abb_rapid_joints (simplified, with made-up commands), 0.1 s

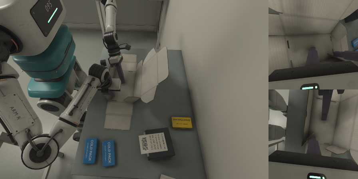R joints 42 47 -65 125 59 -83 -19, 346 -127 43, 6 22 -97, 100 -5 5, 0. L joints 65 33 -100 113 -134 49 -88, 392 -18 18, 23 -47 -85, -6 -88 47, 0. Torso joints 406. Base. Camera 474 -518 703, -1 54 -84, 100 3 0
T_ROB_R: MoveAbsJ [42.2,47.3,-65.0,125.0,59.1,-83.5,-18.7], v10, fine, tool0;
T_ROB_R: g_MoveTo 0.0;
T_ROB_L: MoveAbsJ [64.6,32.7,-99.8,113.2,-134.2,49.3,-88.0], v10, fine, tool0;
T_ROB_L: g_MoveTo 0.0;
Set_torso [405.8];
Set_base [0.0,0.0,0.0];

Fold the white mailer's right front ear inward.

T_ROB_R: MoveAbsJ [40.8,45.6,-66.3,126.7,56.2,-83.3,-15.7], v200, fine, tool0;
T_ROB_R: g_MoveTo 0.5;
T_ROB_L: MoveAbsJ [64.0,32.2,-100.2,112.2,-134.7,49.2,-87.9], v60, fine, tool0;
Set_base [0.1,0.0,0.0];
